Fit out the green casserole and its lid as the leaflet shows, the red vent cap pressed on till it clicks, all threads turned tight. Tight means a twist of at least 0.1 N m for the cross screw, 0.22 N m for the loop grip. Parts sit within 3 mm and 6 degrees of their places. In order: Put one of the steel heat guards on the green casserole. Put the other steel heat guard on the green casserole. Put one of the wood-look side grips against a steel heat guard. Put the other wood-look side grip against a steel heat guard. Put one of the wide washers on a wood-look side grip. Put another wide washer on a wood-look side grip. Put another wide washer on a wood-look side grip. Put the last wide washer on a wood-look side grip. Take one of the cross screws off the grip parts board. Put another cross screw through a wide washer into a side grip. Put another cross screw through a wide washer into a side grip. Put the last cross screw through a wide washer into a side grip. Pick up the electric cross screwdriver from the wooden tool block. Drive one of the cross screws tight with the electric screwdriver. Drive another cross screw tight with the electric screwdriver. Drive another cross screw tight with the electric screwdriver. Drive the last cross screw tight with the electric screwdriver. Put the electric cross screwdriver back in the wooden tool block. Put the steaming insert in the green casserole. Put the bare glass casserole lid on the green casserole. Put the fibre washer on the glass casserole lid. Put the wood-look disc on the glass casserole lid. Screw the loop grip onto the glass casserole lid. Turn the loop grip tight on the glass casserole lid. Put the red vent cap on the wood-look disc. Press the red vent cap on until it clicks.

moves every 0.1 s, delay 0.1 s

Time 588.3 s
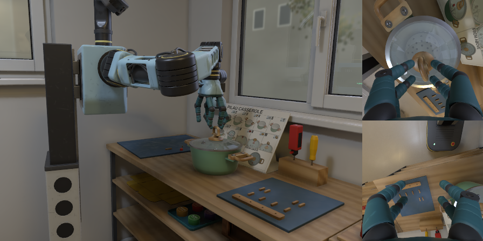C510 R523541491500600500464500593065t519459631i519540631m481540631r481460631e496503422 L539557581500600500600500504021t519519630i519482629m481483630r481517630e470510619

L458500570
L456517573
L457530572
L458537570
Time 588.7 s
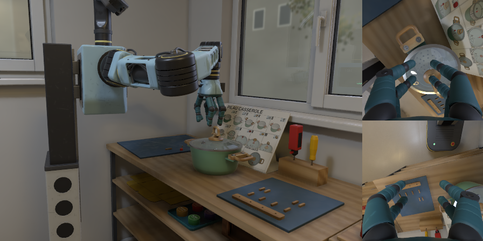C510 R523541492500600500464500593065t519459631i519540631m481540631r481460631e496503422 L527556603501600500600499504028t519522631i519478631m481478631r481522631e455512637

L458541568500501501500
L458543567
L460546565
L462551562
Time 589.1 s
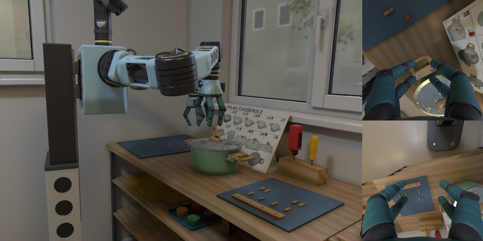C510 R523541492500600500464500593065t519459631i519540631m481540631r481460631e496503422 L515569625500600499600500504028t519522631i519478631m481478631r481522631e439516647

L467558555
L471563547501500500500
L477558536
L483547526
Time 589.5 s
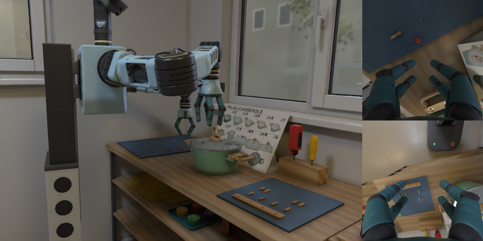C510 R523541492500600500464500593065t519459631i519540631m481540631r481460631e496503422 L505588642500600499600500503028t519522631i519478631m481478631r481522631e429520650

L489529515
L495514507
hold
hold
